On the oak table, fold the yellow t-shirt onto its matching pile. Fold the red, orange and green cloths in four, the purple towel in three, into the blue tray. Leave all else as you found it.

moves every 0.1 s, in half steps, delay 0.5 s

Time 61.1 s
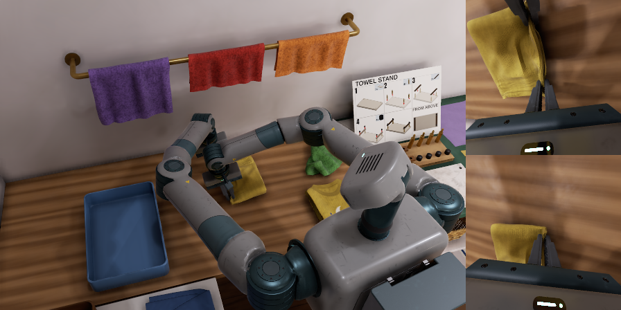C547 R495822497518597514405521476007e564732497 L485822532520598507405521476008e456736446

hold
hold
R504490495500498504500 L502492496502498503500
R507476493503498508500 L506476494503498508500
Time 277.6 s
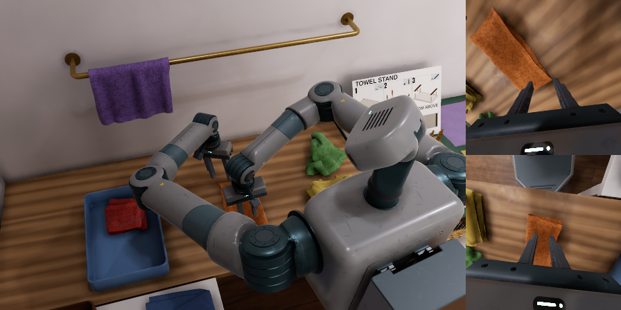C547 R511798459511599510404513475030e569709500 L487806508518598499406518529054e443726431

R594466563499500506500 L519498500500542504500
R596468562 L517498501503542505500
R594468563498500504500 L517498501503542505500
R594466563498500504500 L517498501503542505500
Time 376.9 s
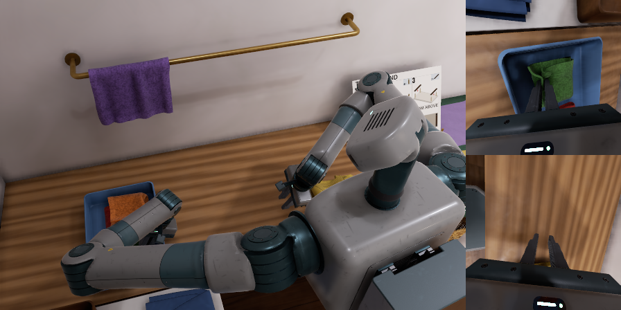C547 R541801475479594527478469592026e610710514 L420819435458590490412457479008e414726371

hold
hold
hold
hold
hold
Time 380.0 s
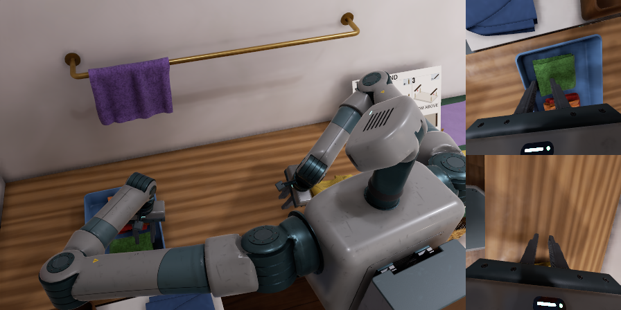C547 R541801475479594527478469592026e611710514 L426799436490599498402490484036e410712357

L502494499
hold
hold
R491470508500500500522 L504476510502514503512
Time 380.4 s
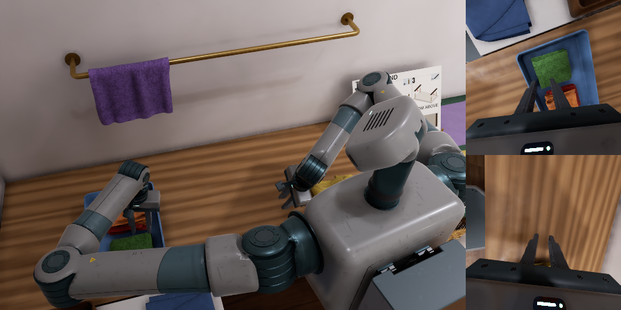C547 R541801475479594527478469592026e611710514 L425788438493600500400493494036e410708357

R478442518501500502500 L504456521503528505500
R469418526e495430508 L505438530506540506500
R466410529502498503500e494420506 L504434533506546506500
R467406530e499418506 L505430535507546507500
R467406530502500503500e502420503 L505430535507546507500
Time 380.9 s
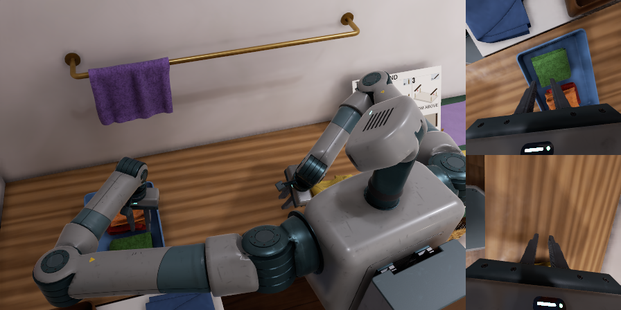C547 R541801475479594527478469592026e611710514 L425786438494600500400494495036e410708357

R465406531500500504500e504428500 L506430536507546507500
R464406530502500503500e502428499 L506430536507548507500
R464406530502500503500e503430498 L508430535506548506500
R464406530502500503500e498430494 L508428535505548508500
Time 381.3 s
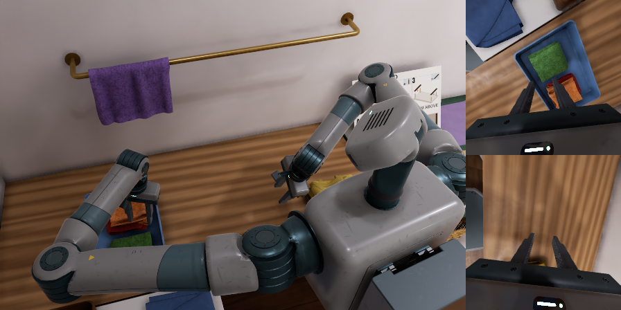C547 R537791478478594527478468592048e610701515 L425779442491600503401491513048e409706358

R458406531503498505500 L507426541506544510500
R450404534505498504500 L507424545506542513500
R444404535506496506500 L509422551507540515500
R440402536506496506500 L508418554508540516500
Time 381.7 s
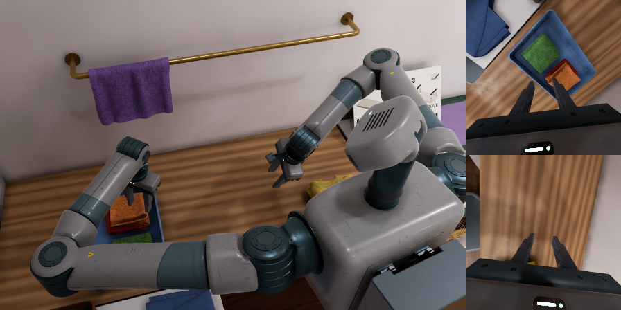C547 R531776483477593528479467592048e610689516 L426768448489599510408486538048e409703360

R438402537506496506500 L509418556508540516500
R438402537506498506500e478444483 L509418556509540518500
R437402535509498506500e478446483 L509418556509540518500
R437402535509496506500e477448482 L509418556507540519500
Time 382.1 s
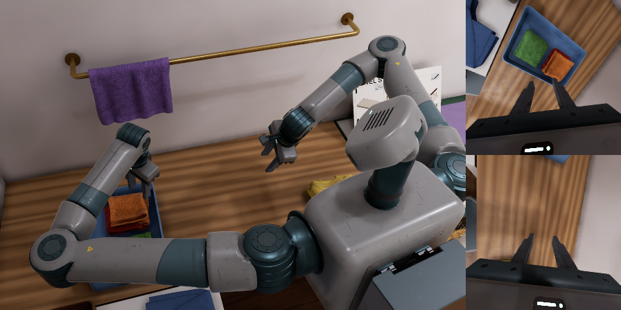C547 R524762489475592529479465591048e610678514 L426757455488598516421480559048e409699363

R439402534507496507500 L511418555507538519500
R440402536506496506500 L511418555506538517500e507468541
R438402537507496507500 L512418556508540516500e508464540
R441408535 L512420552508538516500
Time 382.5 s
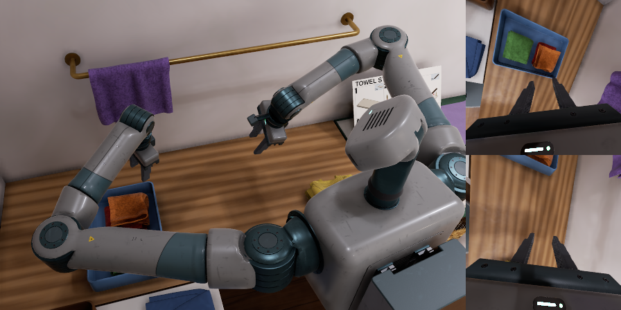C547 R514747495472591531478462590048e607669512 L427744464483596523438472573048e409696370

R458430524506498506500 L510440539506528513500
R478460514
R493482504
hold
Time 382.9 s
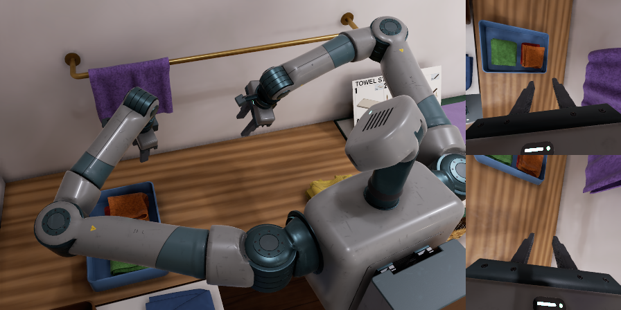C547 R503731501468588534478458588048e603661509 L428732472480593531459463583048e410691376

hold
hold
hold
hold
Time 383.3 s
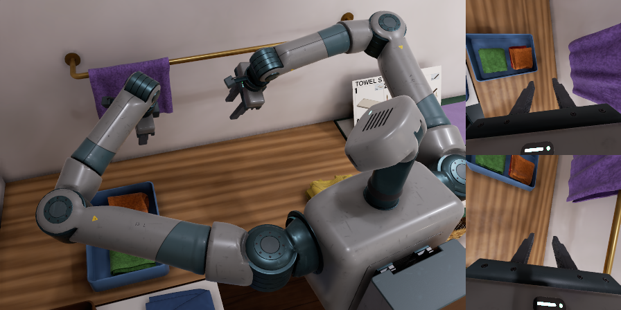C547 R496720505466587536478455586048e600656507 L429722479479591537476459588048e411687380

R503498498
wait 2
B502501505
B509503519
R501498497 B516505534
B518506540
B515505533
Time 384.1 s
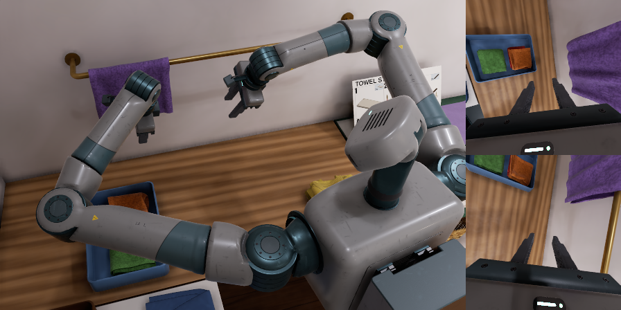C547 R495719505465586537478454586048e600656507 L429721480479590538477458588048e411686380

B508503517
hold
L518486495501500502500
hold
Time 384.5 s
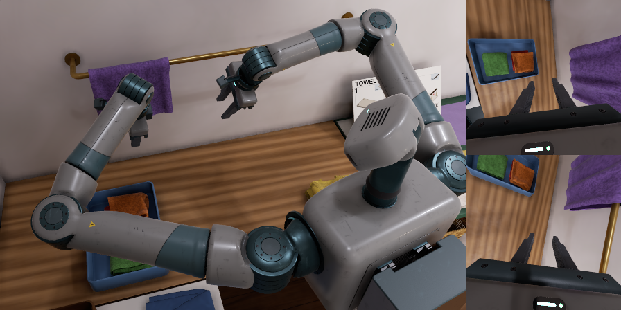C547 R489718504463586535475454585048e589656510 L424720475477590537474458587048e408686374

hold
L492506503
hold
hold
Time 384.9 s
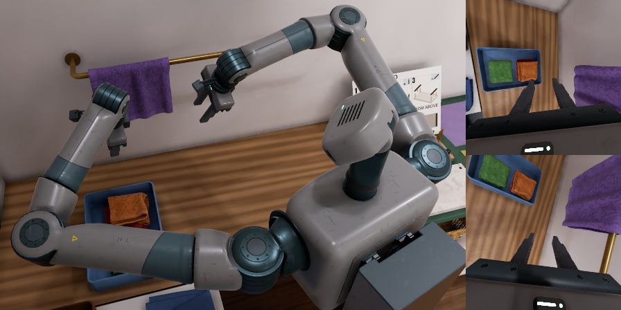C547 R473719500462587532468455583048e578656514 L410722468475590535467458585048e405686366

hold
hold
hold
hold
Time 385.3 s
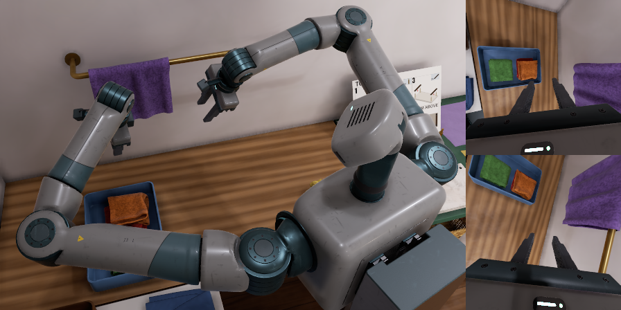C547 R474719500461586532468454583048e578656514 L412721467475590535467458584048e405687366

hold
hold
R490476506501502502516 L494472520501502502516
R477452517502504503500 L485448540504506502500
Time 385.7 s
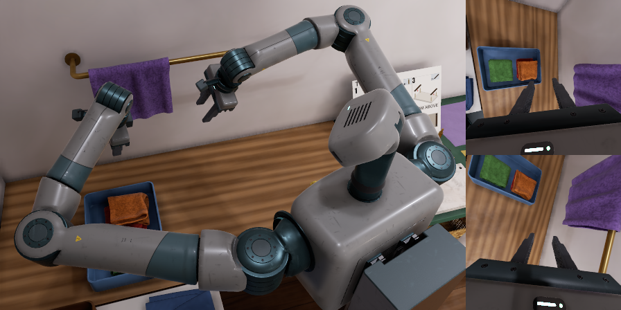C547 R474719500461586532468454583048e578656514 L412721467475590535467458584048e405686366

R463436524502506503500 L476428560507508503500
R459432528502508503500 L472424565507508503500
R456430528504508502500 L470422569508508505500
R457426525505508504500 L470420569508508505500
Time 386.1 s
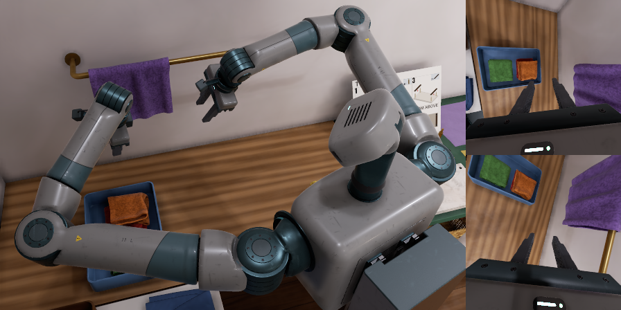C547 R474719500461586532468454583048e578656514 L412721467475590535467458584048e405687366

R457424525505508504500 L472418568508508505500
R458426527503508505500 L472418568508508505500
R455430533505506504500 L473422569508506505500
R450436537505504504500 L473430574508504505500
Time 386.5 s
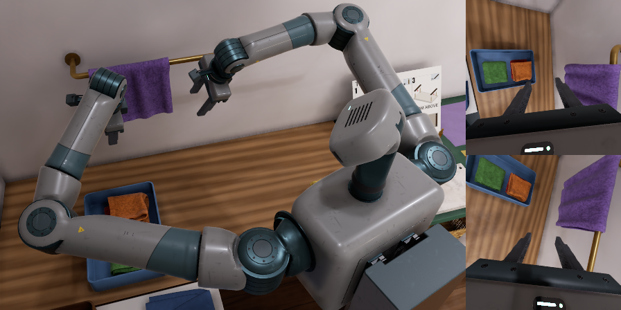C547 R469711503461586534471453584064e575653511 L408713475476589538470456585064e406683373

R439444546506502506500 L476440579508502505500e529464572
R432448553506500506500 L479448582509500506500
R428452558508500505500 L480452584
R428458562508500505500 L479456587509498506500
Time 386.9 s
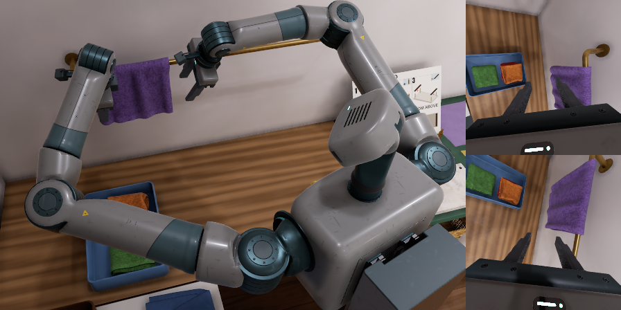C547 R461700508462584538475451584064e569649507 L403700486476587542475452584064e409678382

R437474568 L479472591
R448490575505500504500 L481488590
R468500558 L486498568502500503500
R485502536
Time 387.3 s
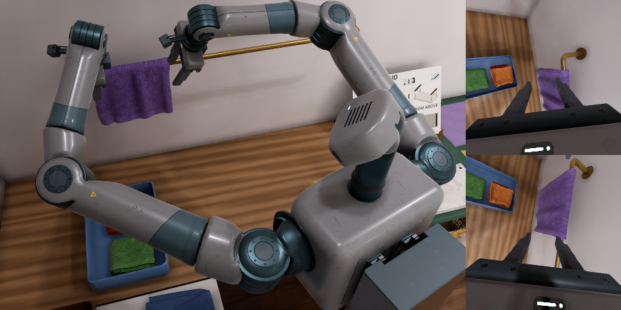C547 R452690515461583540477449583064e562647502 L398691499475586546477449583064e413672392

hold
R503496501
hold
hold
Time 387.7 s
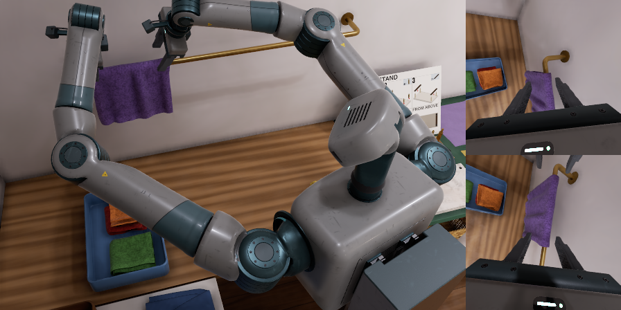C547 R441686525460581542478447582064e552649495 L394686513474584548478446581064e419668405

R503514512 L503516512
R503532524 L502532522
R503544531 L500544531
R504548533 L500548533
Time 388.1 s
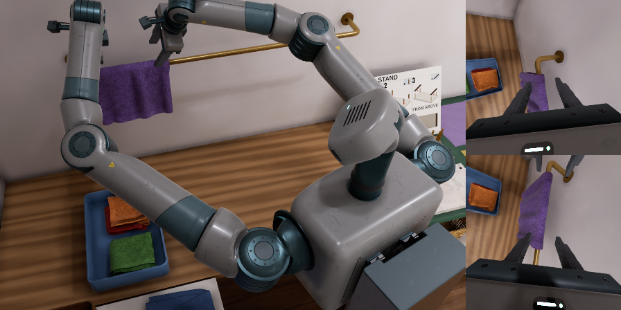C547 R438686530459581543478446581064e550650494 L393686518473583548478446581064e422668409

R503548531 L501548532
R504546528 L502544529
R506534520 L501532521
hold
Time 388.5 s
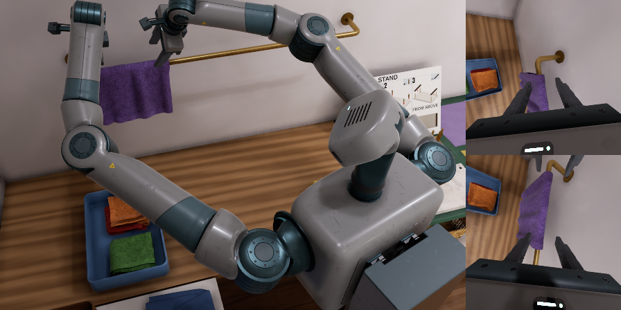C547 R438688531459580543479446581064e550652495 L393688519473583548478446581064e422669410

R505506504
hold
hold
hold
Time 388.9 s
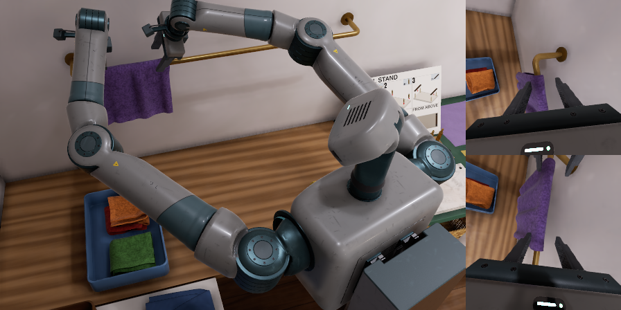C547 R438696536459580543478446581064e550656498 L392696524473583548478446581064e423673414

hold
L506498498
hold
hold
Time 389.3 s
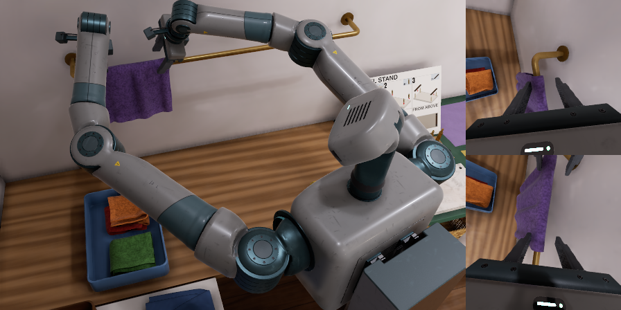C547 R438698538459580543479446581064e550658499 L392698526473583548478446581064e423674415

hold
R504496500500500500497 L504498500500500500497
R504498500
R504498500500500500497
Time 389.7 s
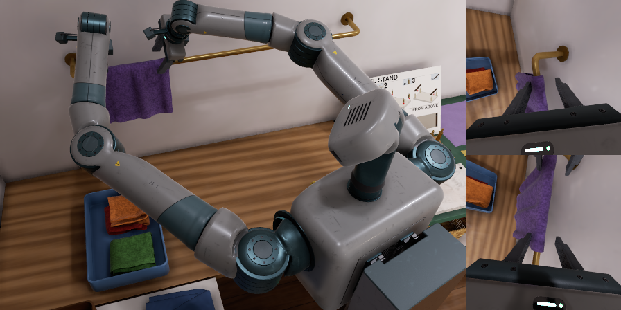C547 R438698538459580543479446581064e550658499 L392698526473583548478446581064e423674415

L506496498500500500497
R505498497500500500497
L505496497500500500497
R505496497500500500497
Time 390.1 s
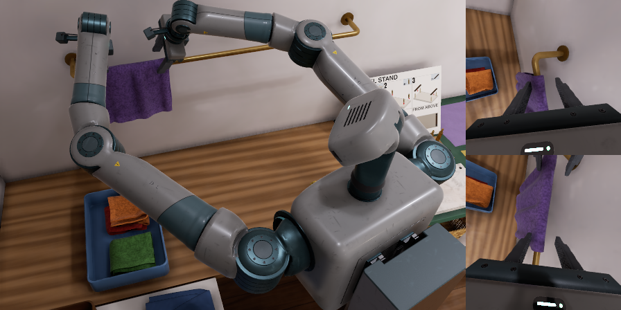C547 R438698538459580543479446581061e550658499 L392698526473583548478446581063e423674415

L503496498500500500497
R504498500501500502497
R504498500 L504498500501500502497
R504498500500500500497 L504498500
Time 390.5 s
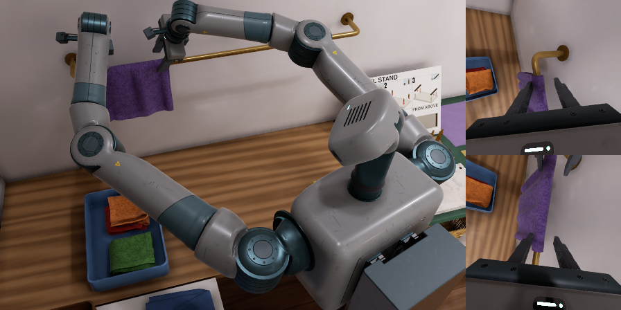C547 R438698538459580543478446581055e550658499 L392698526473583548478446581058e423674415

R504498500 L504498500501500502497
R504498500500500500497 L504498500500500500500
L503496501500500500497
R504496502501500502497
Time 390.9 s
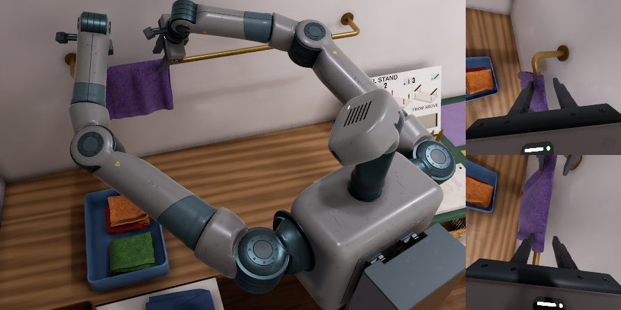C547 R438698538459580543478446581049e550658499 L392698526473583548478446581052e423674415

L504496502501500502497
hold
hold
hold
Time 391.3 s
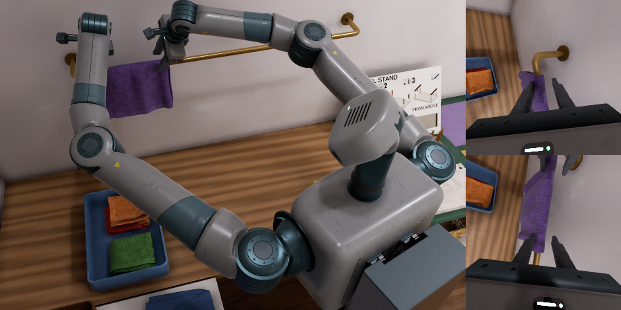C547 R438699538459581543478446581044e550658499 L392699526473583548478446581047e423675415

hold
hold
hold
hold
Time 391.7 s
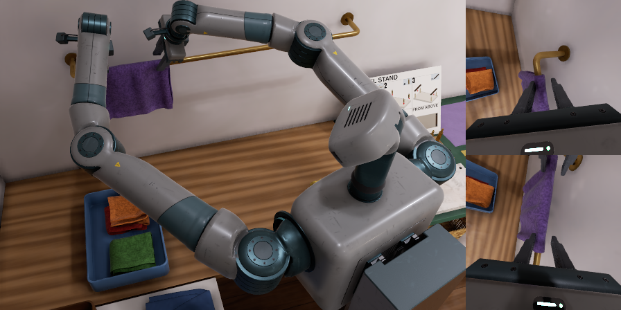C547 R438699537459581543478446581041e550658499 L392699525473583548478446581042e423675415

hold
hold
hold
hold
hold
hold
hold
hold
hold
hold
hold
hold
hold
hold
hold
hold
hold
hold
R505496504
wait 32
R503502508 L503500508
R502508511 L502506511
R501514513 L501512513e506502510
R501516516 L501516516
R502516518500500500497 L500516519
R502514515 L501514516
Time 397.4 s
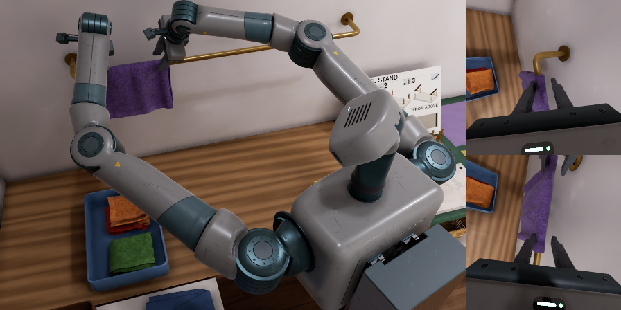C547 R438699537459581543478446581041e550658499 L392699525473583548478446581042e424674415

R503514517 L501512513
R502516518 L501514516
R501518521 L499516517
R500518519 L499516517
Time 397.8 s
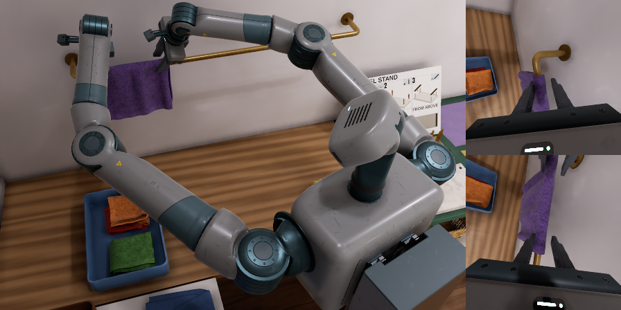C547 R438701539459581542478446581041e550660499 L392701527473583548478446581042e424675416

R502510515 L500510512
hold
hold
hold
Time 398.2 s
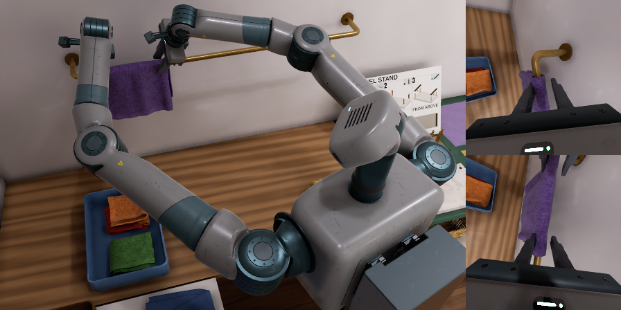C547 R437704540459581542478446581039e549661499 L392704528473583548478446581042e425676417

hold
hold
hold
hold
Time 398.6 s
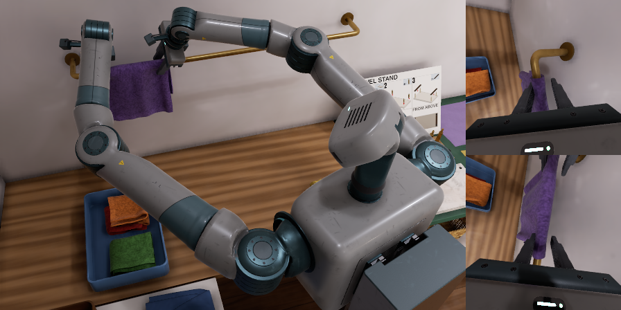C547 R437706542459581542478446581039e549663500 L391706530472583548478446581042e425677418

hold
hold
hold
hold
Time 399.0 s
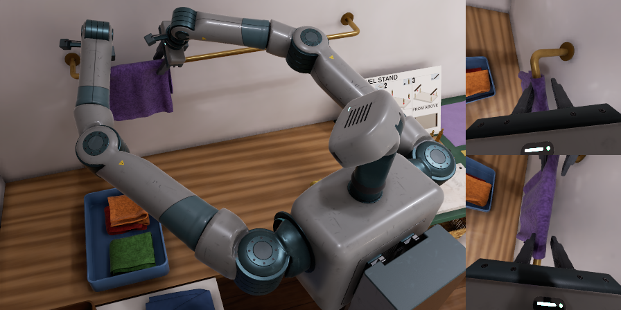C547 R437706542459581542478446581039e549663500 L391706530472583548478446581042e425677418

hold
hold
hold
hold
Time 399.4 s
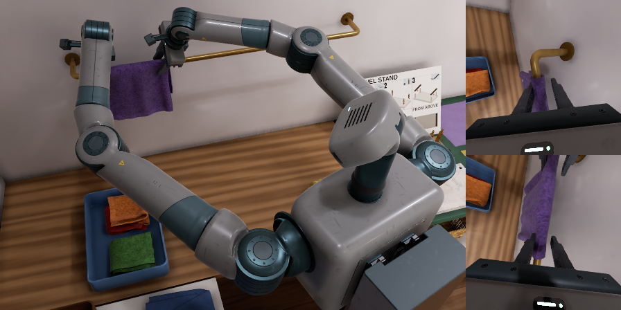C547 R437706542459581542478446581039e549663500 L391706530472583548478446581042e425677418

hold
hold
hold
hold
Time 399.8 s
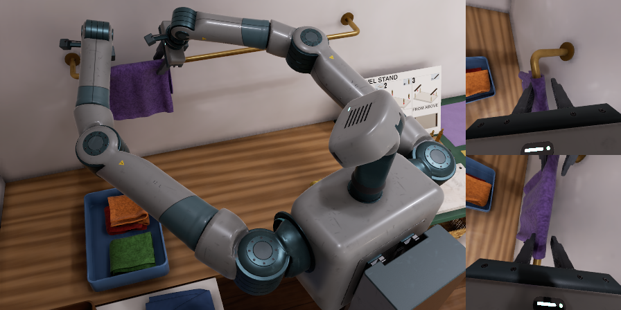C547 R437706542459581542478446581039e549663500 L391706530472583548478446581042e425677418

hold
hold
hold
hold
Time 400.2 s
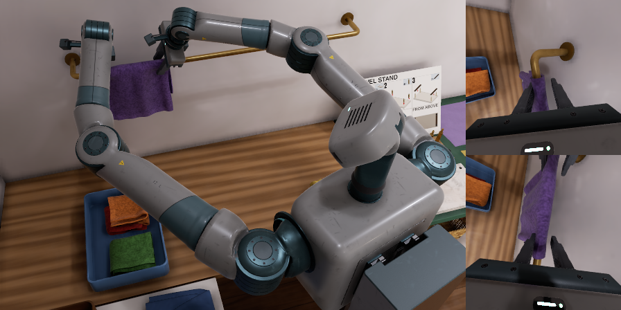C547 R437706542459581542478446581039e549663500 L391706530472583548478446581042e425677418

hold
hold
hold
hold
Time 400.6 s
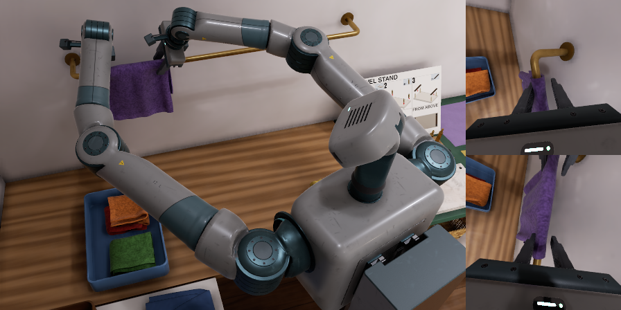C547 R437706542459581542478446581039e549663500 L391706530472583548478446581042e425677418

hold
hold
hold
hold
R505504511 L504502510
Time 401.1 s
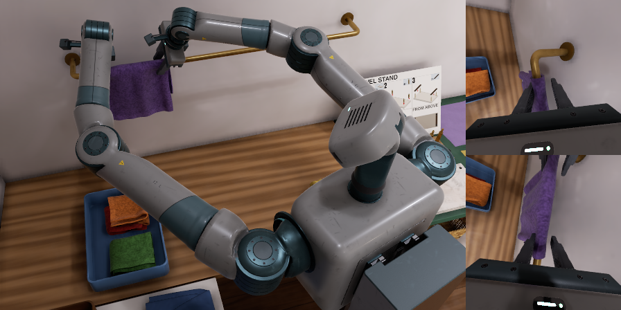C547 R437706542459581542478446581039e549663500 L391706530472583548478446581042e425677418

R502510515 L503508512
R502514518 L502514515
R501516521 L501516516
R502516518 L501516516
R502516518 L501514516
R503516519 L501516516
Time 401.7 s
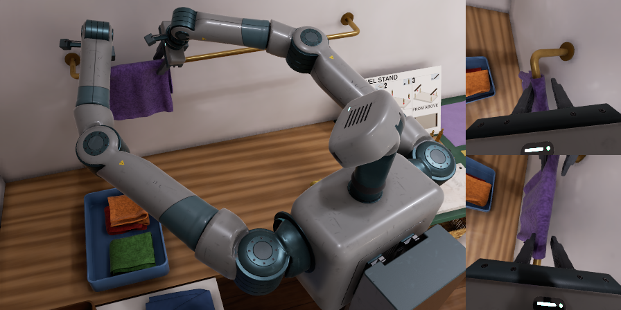C547 R437706542459581542478446581039e549663500 L391706530472583548478446581042e425677418

R503518519 L501516516
R501518521 L499518517
R502514518 L500514514
R504508514 L502508511
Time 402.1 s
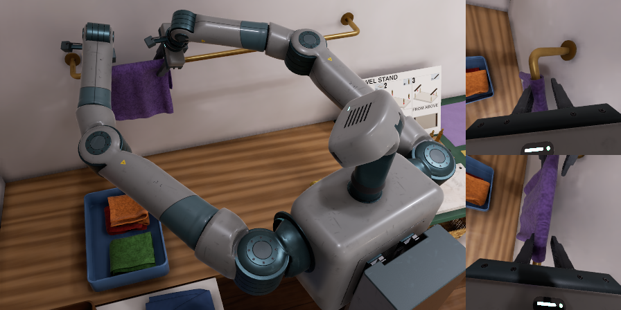C547 R436709544459581542478446581039e548665500 L391709532472583548478445581042e426679419

R505504511
hold
hold
hold
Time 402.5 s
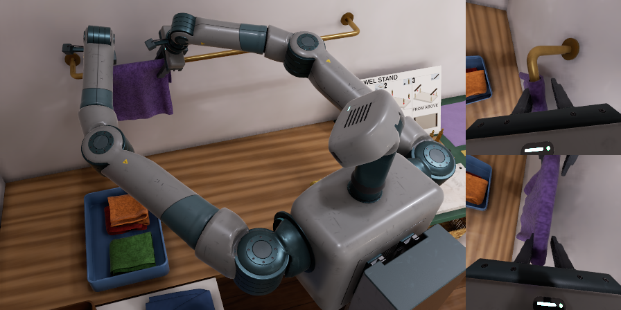C547 R436712546459580543478446581039e548667500 L390712534472583549479445581042e427680421

hold
hold
hold
R507488500 L506488498
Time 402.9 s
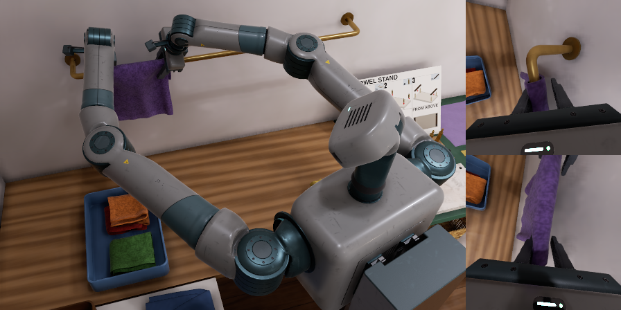C547 R435713547459580543478445581039e547668500 L390713535472583549479445581042e427681422

R508480495 L507482493
R510474489 L510474489
R510468486 L510468486
R512466485 L511464484
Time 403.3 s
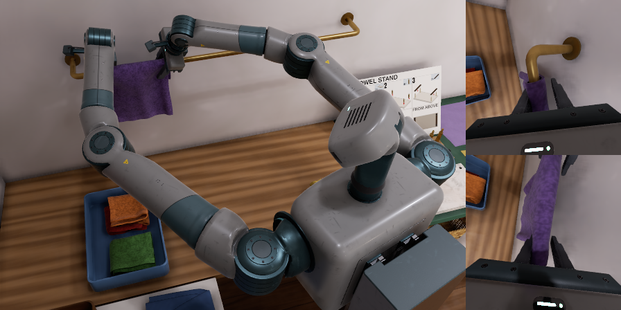C547 R435714547459580543478445581039e547668500 L390713535472583549479445581042e427681422

R511468488 L509466485
R511468488 L508468486
R510470489 L506470487
R509476492 L508476490
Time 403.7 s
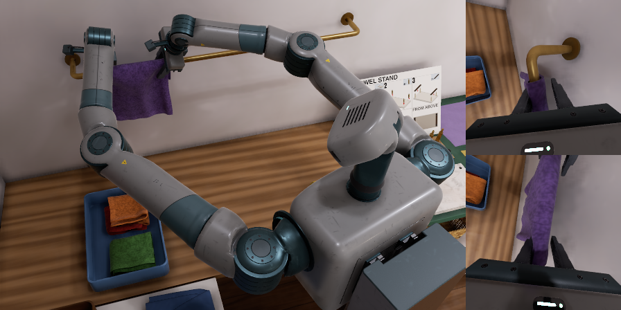C547 R435712546458580543478445581039e548667500 L390712534472583549479445581042e426681421

hold
hold
hold
hold
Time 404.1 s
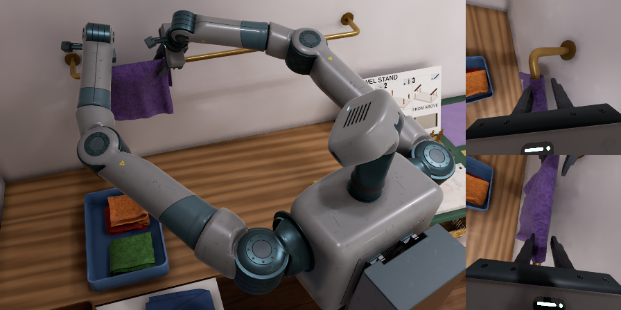C547 R436709544459580543478445581039e549665500 L391709532472583549479445581042e425679419

R510494501 L505494497
R515496498 L507496493
R518498495 L508498490
R519502493500500500497 L507500489500500500497
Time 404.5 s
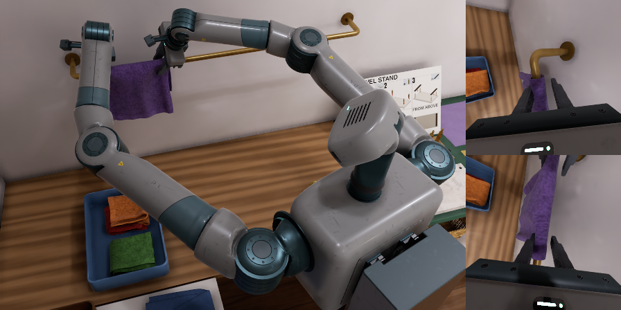C547 R436707542459580543478446581039e549663500 L391707530472583549479445581042e425678418

R518504491500500500496 L507504489499500498496
R516506488 L506506487
R514504489500500500497 L506506487500500500497
R514504489 L508506486
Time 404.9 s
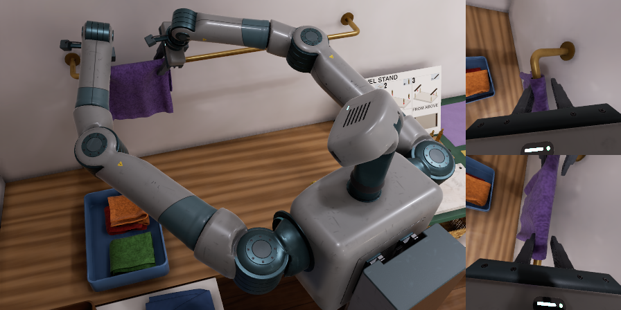C547 R437707542459580543478446581039e550663500 L391707530472583549479445581041e424678417

R511502491500500500497 L507502489500500500497
hold
L504498495500500500497
hold
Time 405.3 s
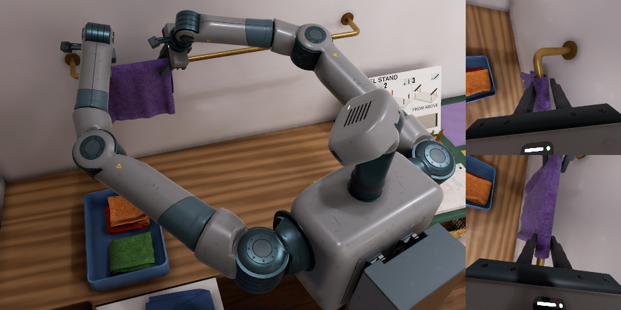C547 R439708541459580543478446581032e552663502 L392707529473583549478446581034e423679416

R506500491
hold
hold
hold
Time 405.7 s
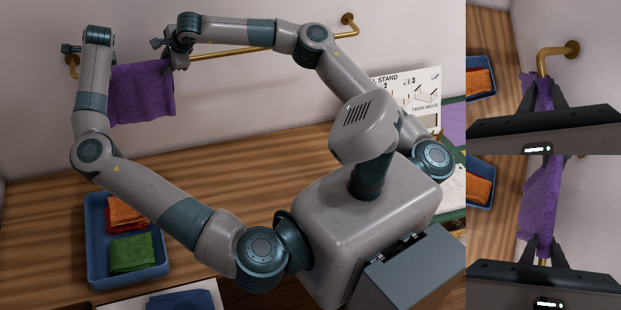C547 R440708541459580543479445581029e554662503 L392708528473583549478445581030e422680414

hold
hold
L505500492
hold
